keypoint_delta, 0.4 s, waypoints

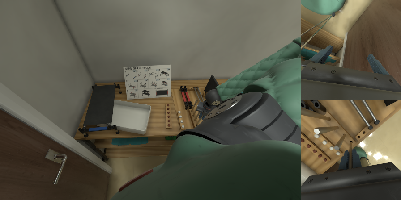R 353 694 428, 0 100 0, 89 0 -46, 11. L -302 957 -182, -26 87 42, -90 -5 -44, 110. Base. Head -38 50. Camera 1654, 0 77 64, 100 0 0

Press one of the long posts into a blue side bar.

R450466520510500494490500505 L499500500501500501501500501 B500500500 E501500
